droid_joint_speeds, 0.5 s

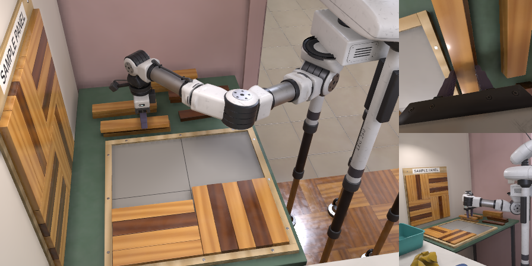R joints -31 98 90 89 -99 -90 -50, 787 -129 53, 0 0 -100, -12 -99 0, 44. Torso joints 536. Base. Camera 904 984 977, -20 -72 -67, -96 27 0

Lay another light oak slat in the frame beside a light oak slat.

[-0.38, 0.06, -0.01, 0.09, 0.01, -0.06, 0.29, 0.68, 0.002, 0.000, 0.000, 0.000]
